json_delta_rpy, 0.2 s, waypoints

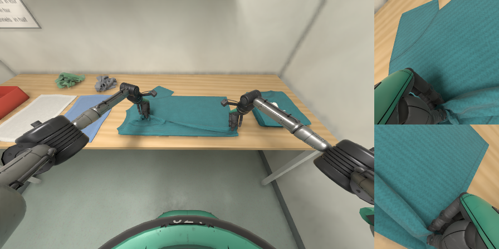R 549 -249 832, -39 0 -92, 92 -1 -39, 0, tips 14 36 125, 21 51 126, 3 49 125, -12 47 122, -28 49 109. L 645 243 835, -25 -1 -97, -97 0 25, 1, tips 14 -37 125, 21 -53 126, 4 -53 125, -13 -47 122, -27 -48 110. Base. Head 0 46. Camera 104 0 1371, 66 0 -76, 0 -100 0

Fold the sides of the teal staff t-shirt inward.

{"right": {"position": {"x": -1.2, "y": 0.2, "z": -1.0}, "rotation": {"roll": 0.0, "pitch": -0.6, "yaw": 0.0}, "thumb": {"thumb_x": 5.6, "thumb_y": 37.9, "thumb_z": -18.8}, "index": {"index_x": -2.1, "index_y": -21.4, "index_z": -10.1}, "middle": {"middle_x": 1.6, "middle_y": -9.0, "middle_z": -4.8}, "ring": {"ring_x": 0.0, "ring_y": 0.8, "ring_z": 0.0}, "little": {"little_x": 0.1, "little_y": 0.7, "little_z": 0.0}}, "left": {"position": {"x": -0.8, "y": 0.5, "z": -1.2}, "grip": 0.00, "thumb": {"thumb_x": 2.2, "thumb_y": -15.8, "thumb_z": -5.8}, "index": {"index_x": -0.6, "index_y": 9.1, "index_z": -3.4}, "middle": {"middle_x": 0.4, "middle_y": 4.1, "middle_z": -2.0}, "ring": {"ring_x": 0.0, "ring_y": 0.1, "ring_z": 0.0}, "little": {"little_x": 0.0, "little_y": 0.1, "little_z": 0.0}}, "base": {"forward": 0.1, "left": 0.0, "turn_left": 0.0}}
